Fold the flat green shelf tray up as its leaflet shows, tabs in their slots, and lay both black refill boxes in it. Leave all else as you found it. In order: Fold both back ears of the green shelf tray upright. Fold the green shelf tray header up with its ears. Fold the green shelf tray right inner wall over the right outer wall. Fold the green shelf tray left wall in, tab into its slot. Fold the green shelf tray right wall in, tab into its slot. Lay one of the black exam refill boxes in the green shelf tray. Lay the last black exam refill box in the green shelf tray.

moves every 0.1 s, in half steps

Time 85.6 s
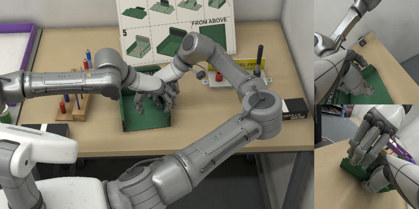C544 R500771530502600501401502484009t517538633i525563635m507563633r489562631e563719463 L492759510508599506401509486074t511493634i524413635m507394637r488404632e381708473

R498494496t500499500i500502500m500502500r500502500 L462466467499482504500i500488500m500494498
L432482453499466504500i501490500m500507499
L409500445497454506500t500501500m500512500
Rt500499500i500502500m500501501r500503500 L396510447496448504500
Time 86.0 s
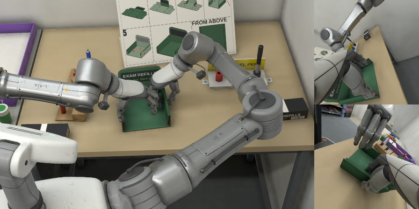C544 R500771530502600501401502484012t516537633i525565635m507564633r489564631e563718462 L476756500503600507409506460082t511498634i525401635m507398635r488400632e367697471

Rt500499500i500502500m500502501r500504500 L396512456496446504500i500499500
L397510467494444503500
Rt500498501m500502501 L397508476493444505500m500501500e440490485
Ri500501501r500501501 L398504484493444505500e446482482
